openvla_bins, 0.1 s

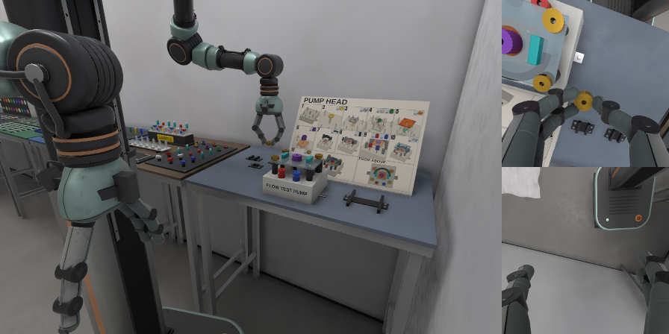R -169 128 338, 1 94 35, 23 -35 91, 126, tips 0 -75 146, 12 74 147, -12 74 147. L 61 -92 899, 1 94 35, -96 -9 27, 14, tips 0 16 145, 12 -16 146, -12 -15 146. Base. Camera 374, -2 -94 -35

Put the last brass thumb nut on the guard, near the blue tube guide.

128 128 128 128 128 128 255 128 128 128 128 128 128 128 128 128 135 130 118 128 115 123 0 128 128 128 128 128 128 128 128 128 128 128 128
